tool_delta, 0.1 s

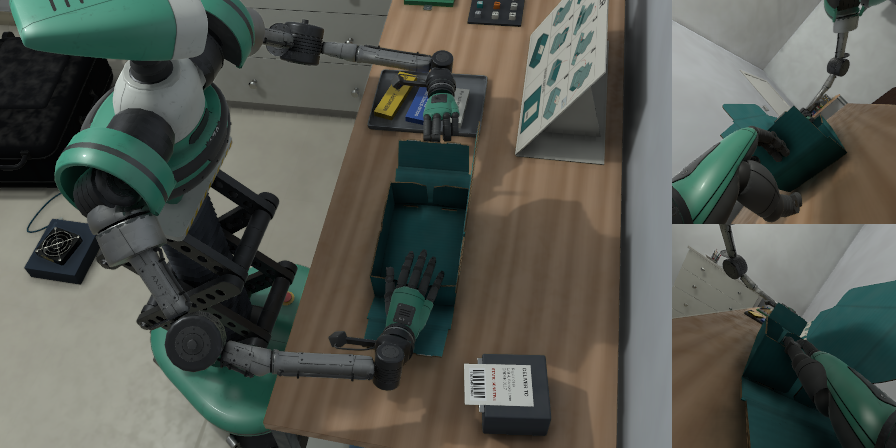R -5 1280 771, 8 85 52, 32 -51 80, 30, tips 56 104 74, 27 143 97, 4 153 102, -17 145 98, -40 123 85. L 81 1223 1114, -2 68 -73, 13 73 67, 51, tips 15 -13 124, 24 -80 125, 6 -80 125, -10 -40 66, -21 -39 59. Base. Camera 1290, -9 79 61, 99 11 0

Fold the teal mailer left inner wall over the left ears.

R501495506501501501502t503498502i500500500m500500500r499500499l500497503 L503466523512500498501t500500500i500500500m500500500l500500500 B500500500
